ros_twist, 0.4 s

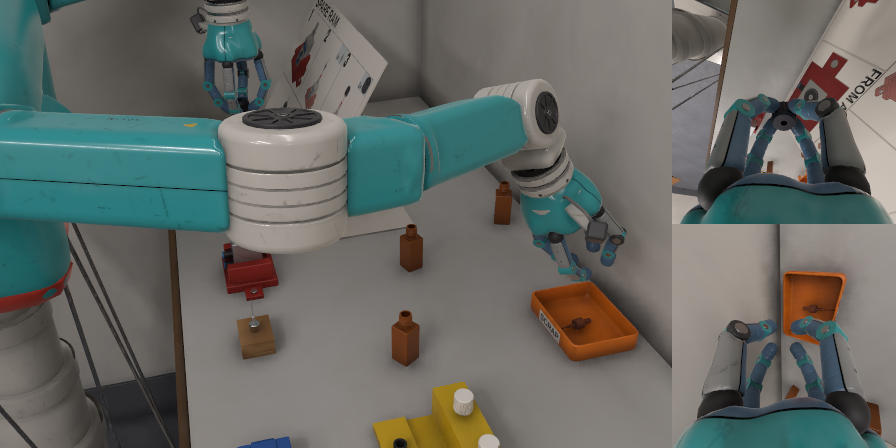R 687 -347 103, 49 -7 -87, -53 76 -36, 26, tips 0 -20 124, 19 0 123, 0 19 123, -20 0 123. L 383 87 184, 1 0 -100, 42 91 0, 20, tips 0 16 122, 16 0 123, 0 -17 122, -17 0 122. Base. Camera 215 -898 573, 25 82 -52, 94 -32 -5

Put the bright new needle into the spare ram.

right_twist: {linear: {x: -0.198, y: 0.062, z: 0.028}, angular: {x: 0.04, y: 0.28, z: 0.07}}
right_gripper: {position: 0.026}
right_thumb: {thumb_x: 0.000, thumb_y: 0.000, thumb_z: 0.000}
right_index: {index_x: 0.000, index_y: 0.000, index_z: 0.000}
right_middle: {middle_x: 0.000, middle_y: 0.000, middle_z: 0.000}
right_ring: {ring_x: 0.000, ring_y: 0.000, ring_z: 0.000}
left_twist: {linear: {x: 0.000, y: 0.000, z: 0.000}, angular: {x: 0.00, y: 0.00, z: 0.00}}
left_gripper: {position: 0.005}
left_thumb: {thumb_x: 0.000, thumb_y: 0.000, thumb_z: 0.000}
left_index: {index_x: 0.000, index_y: 0.000, index_z: 0.000}
left_middle: {middle_x: 0.000, middle_y: 0.000, middle_z: 0.000}
left_ring: {ring_x: 0.000, ring_y: 0.000, ring_z: 0.000}
cmd_vel: {linear: {x: 0.000, y: 0.000}, angular: {z: 0.000}}
